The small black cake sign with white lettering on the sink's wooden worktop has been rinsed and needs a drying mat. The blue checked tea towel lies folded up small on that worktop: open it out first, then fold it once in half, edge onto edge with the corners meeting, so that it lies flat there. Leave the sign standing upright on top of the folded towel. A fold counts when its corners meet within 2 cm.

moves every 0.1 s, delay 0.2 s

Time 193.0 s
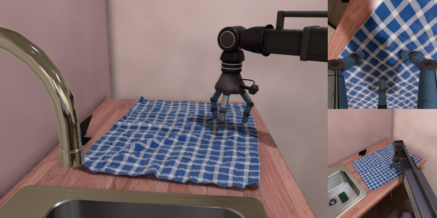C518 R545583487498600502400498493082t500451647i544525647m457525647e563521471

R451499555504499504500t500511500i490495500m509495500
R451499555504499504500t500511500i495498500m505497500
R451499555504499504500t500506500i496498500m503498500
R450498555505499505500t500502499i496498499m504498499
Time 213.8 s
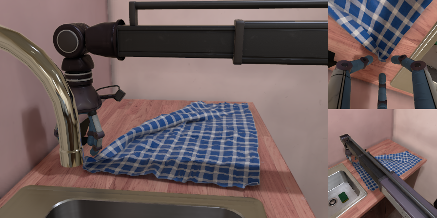C518 R452577423501600500481500402047t500468647i527516647m472516646e476516419

R500501500
R500506500e501506500
R500514500e501514500
R500522500e501521500
R500526500e501526500
R500523500e501523500
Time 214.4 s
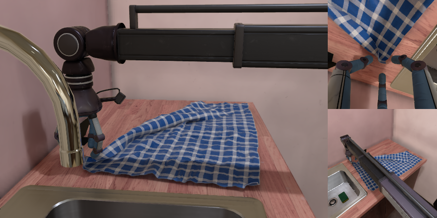C518 R452581423501600500481500402047t500468647i527516647m472516646e476520419

R500515500e501515500
hold
hold
hold
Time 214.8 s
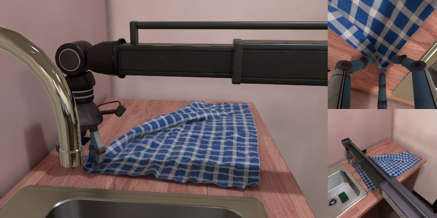C518 R452587423501600500481500402047t500468647i527516647m472516646e476526419

Rt500502500i499499500m501500501
Rt500505500i496498500m504498501
Rt500505500m504498500
Rt500505500i496498500m505497500
Rt500505500i496497500m505497500
Rt500505500i496497500m505497500
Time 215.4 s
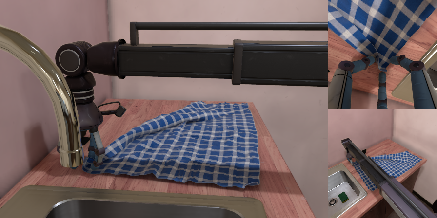C518 R452587423501600500481500402037t500474647i523513647m477513647e476526419

Rt500505500i496497500m505497500
Rt500505500i496498500m505497500
Rt500505500i496498500m505497500
Rt500505500i495498500m505497500
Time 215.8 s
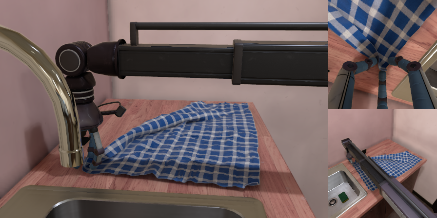C518 R452587423501600500481500402025t500480647i519510647m482510647e476526419

Rt500505500i496498500m505497500
Rt500505500i495497500m505497500
Rt500505500i496497500m505497500
Rt500505500i495497500m505497500
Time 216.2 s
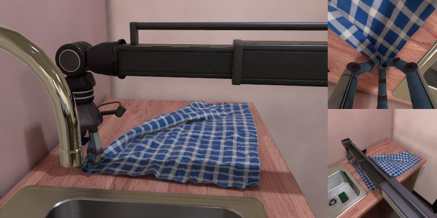C518 R452587423501600500481500402013t500486647i514508647m488507647e476526419

Rt500505500i495497500m506497500
Rt500505500i495497500m506497500
Rt500506500i495497500m506496499
Rt500507499i494497499m508495498
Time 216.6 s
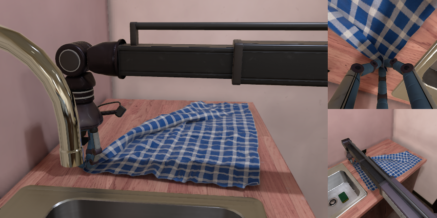C518 R452587423501600500481500402005t500490648i510506648m491505648e476526419

Rt500505499i493496499m504497498
Rt500503498i492496498m504497497
Rt500508496i492496496m510494495
Rt500512494i489494492m514491492
Rt500514494i486492491m517490491
